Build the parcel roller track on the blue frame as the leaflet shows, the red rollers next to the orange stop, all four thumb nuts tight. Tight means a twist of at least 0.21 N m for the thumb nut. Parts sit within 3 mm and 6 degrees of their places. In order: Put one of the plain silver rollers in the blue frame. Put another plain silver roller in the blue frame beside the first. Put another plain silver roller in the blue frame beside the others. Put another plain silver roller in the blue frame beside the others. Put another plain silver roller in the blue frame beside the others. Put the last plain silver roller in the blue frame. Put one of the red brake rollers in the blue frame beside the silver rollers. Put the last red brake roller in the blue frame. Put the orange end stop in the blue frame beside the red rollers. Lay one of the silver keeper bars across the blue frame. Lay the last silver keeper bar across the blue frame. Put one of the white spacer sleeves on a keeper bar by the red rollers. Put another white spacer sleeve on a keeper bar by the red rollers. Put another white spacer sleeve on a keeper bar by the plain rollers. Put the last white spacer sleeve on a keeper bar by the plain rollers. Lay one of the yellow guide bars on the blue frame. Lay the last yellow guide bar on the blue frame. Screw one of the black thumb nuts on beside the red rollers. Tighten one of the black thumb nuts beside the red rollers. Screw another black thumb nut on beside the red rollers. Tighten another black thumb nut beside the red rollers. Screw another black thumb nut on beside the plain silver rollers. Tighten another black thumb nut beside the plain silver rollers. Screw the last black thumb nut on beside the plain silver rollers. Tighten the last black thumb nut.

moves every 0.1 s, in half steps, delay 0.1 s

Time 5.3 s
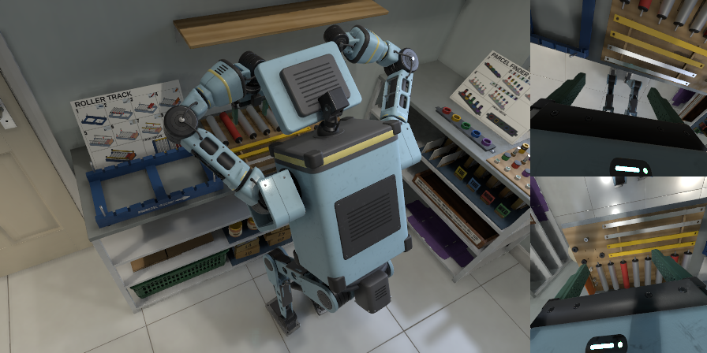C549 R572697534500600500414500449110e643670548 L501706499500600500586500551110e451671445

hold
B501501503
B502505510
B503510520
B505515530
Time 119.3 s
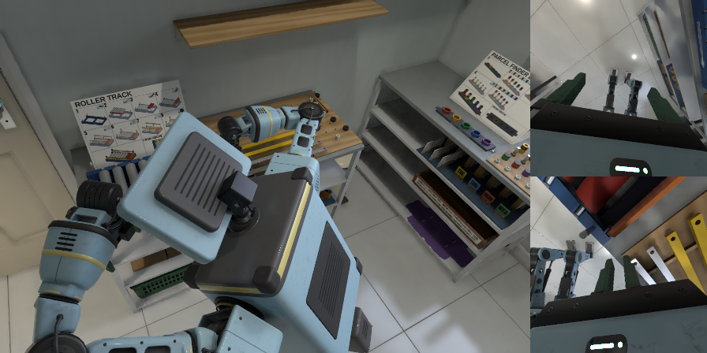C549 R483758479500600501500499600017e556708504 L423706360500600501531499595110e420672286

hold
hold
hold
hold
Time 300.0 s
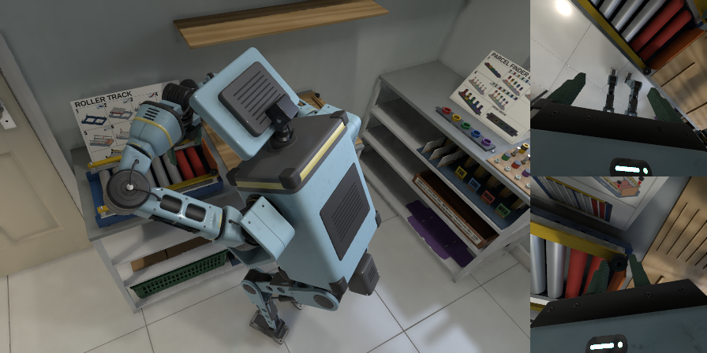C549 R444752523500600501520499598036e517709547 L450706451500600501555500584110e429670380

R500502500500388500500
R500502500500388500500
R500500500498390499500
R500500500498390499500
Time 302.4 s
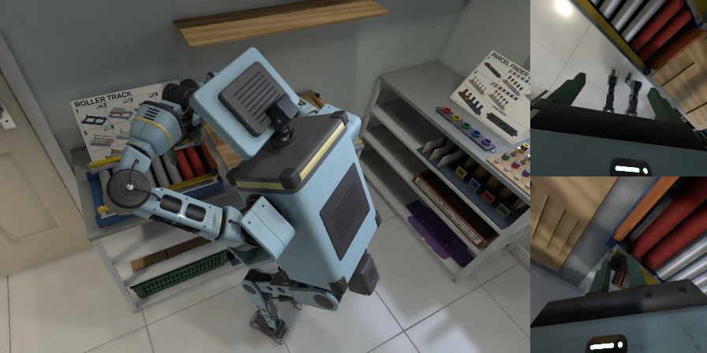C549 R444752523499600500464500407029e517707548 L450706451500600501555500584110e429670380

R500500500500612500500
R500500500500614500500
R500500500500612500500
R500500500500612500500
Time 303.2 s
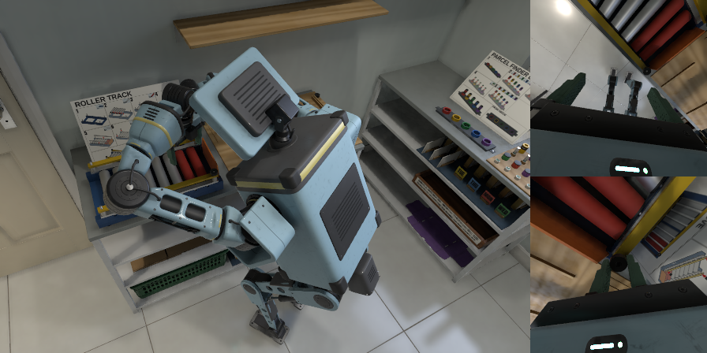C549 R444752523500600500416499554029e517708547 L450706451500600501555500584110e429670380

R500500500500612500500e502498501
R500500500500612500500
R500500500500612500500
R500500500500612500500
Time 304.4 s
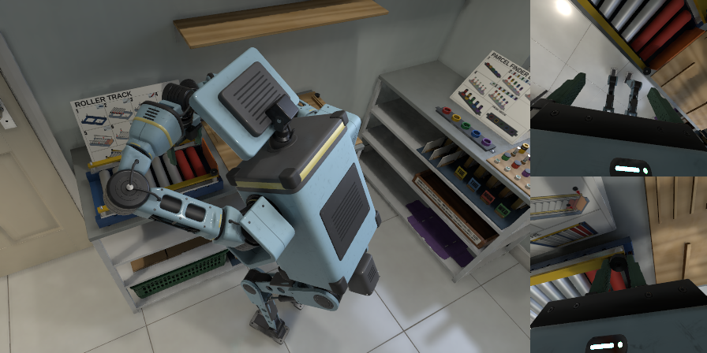C549 R444752523500600500600500509029e517710547 L450706451500600501555500584110e429670380

R500500500500612500500
R500500500500614500500
R500500500500612500500
R500500500500606500500
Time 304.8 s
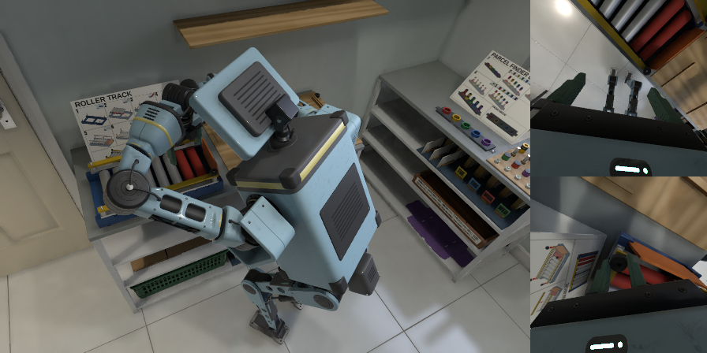C549 R444752523500600500580500440029e517711547 L450706451500600501555500584110e429670380

R500500500500566500500
R500500500500524500500
hold
hold
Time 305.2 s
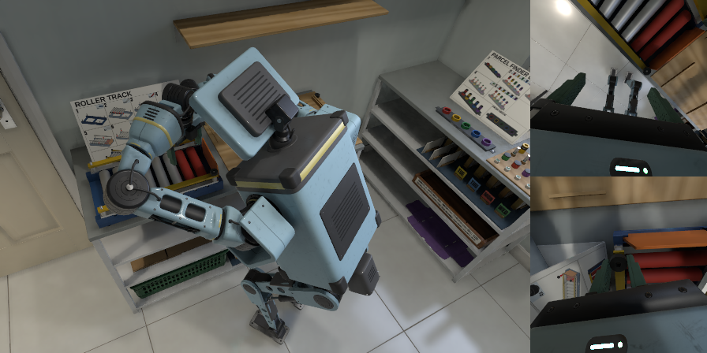C549 R444752523500600500559500419029e517712547 L450706451500600501555500584110e429670380

R500500500500454500510
R500500500500408500507
R500500500500390500500
R500500500502388501500
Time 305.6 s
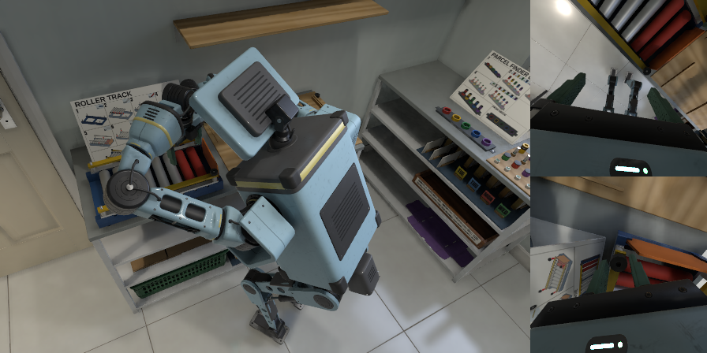C549 R444752523500600500592500461036e517711547 L450706451500600501555500584110e429670380

R500500500500388500500
R500500500500386500500
R500500500500388500500
R500500500500388500500
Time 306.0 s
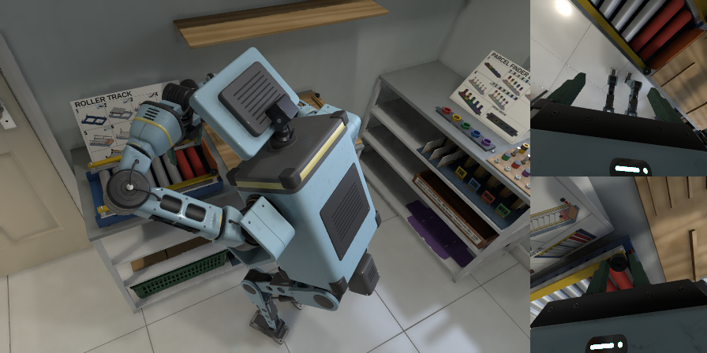C549 R444752523500600500591500541036e517710547 L450706451500600501555500584110e429670380

R500500500500388500500
R500500500500388500500
R500500500500388500500
R500500500500388500500
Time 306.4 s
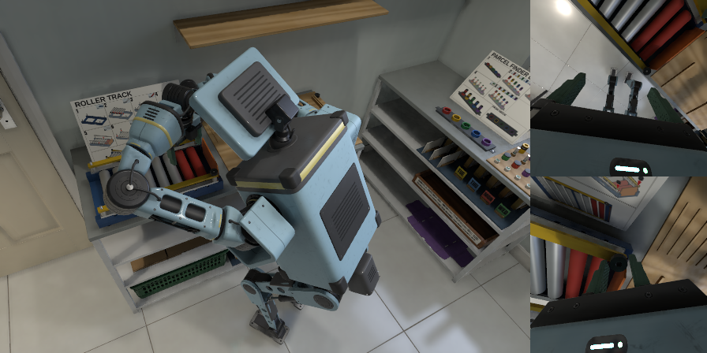C549 R444752523500600500531500595036e517710547 L450706451500600501555500584110e429670380

R500500500500388500500
R500500500500388500500
R500500500500388500500
R500500500500388500500
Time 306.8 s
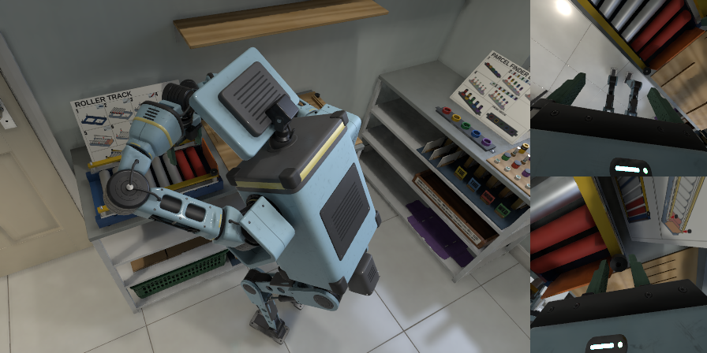C549 R444752523500600501442499581036e517709547 L450706451500600501555500584110e429670380

R500500500500388500500
R500500500500388500500
R500500500500388500500
R500500500500388500500
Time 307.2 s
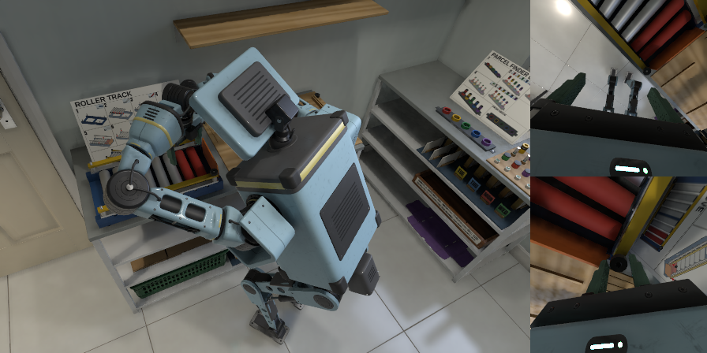C549 R444752523499600501403499523036e517708547 L450706451500600501555500584110e429670380

R500500500500388500500
R500500500501388498500
R500500500501388498500
R500500500498388499500
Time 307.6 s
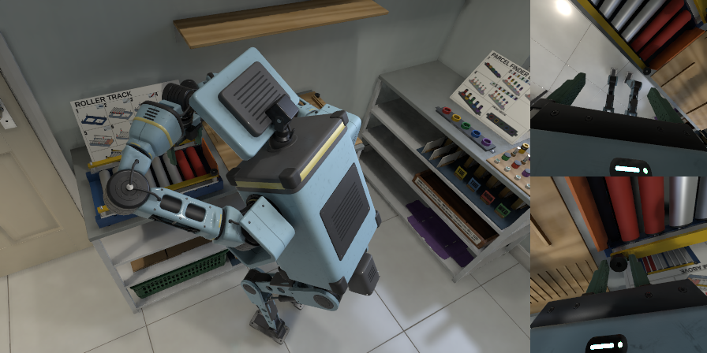C549 R444752523499600500424500435036e517708547 L450706451500600501555500584110e429670380

R500500500498388499500
R500500500500388500500
R500500500502388501500
R500500500500396500500
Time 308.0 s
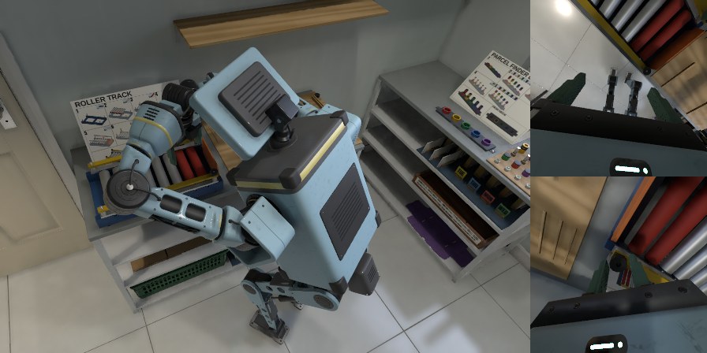C549 R444752523499600500496500400036e517708548 L450706451500600501555500584110e429670380

R500500500500434500500
R500500500500476500500
hold
hold
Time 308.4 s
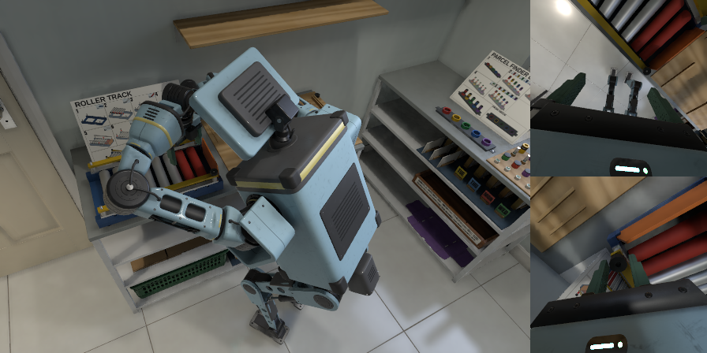C549 R444752523499600500516500401036e517708548 L450706451500600501555500584110e429670380

R500500500500546500490
R500500500500592500500e502496501
R500500500500612500500
R500500500500612500500
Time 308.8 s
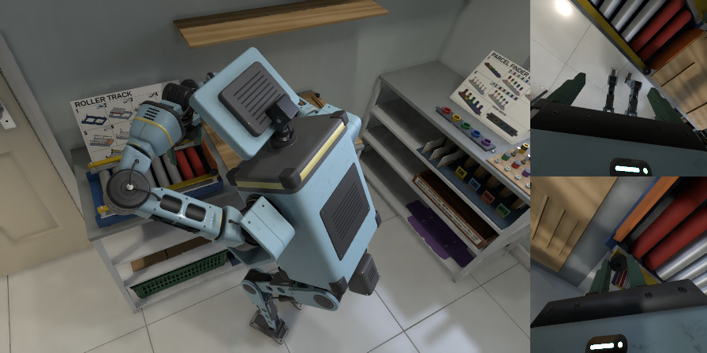C549 R444752523499600500454500411029e517707548 L450706451500600501555500584110e429670380

R500500500500612500500
R500500500500612500497
R500500500500614500500
R500500500500614500500
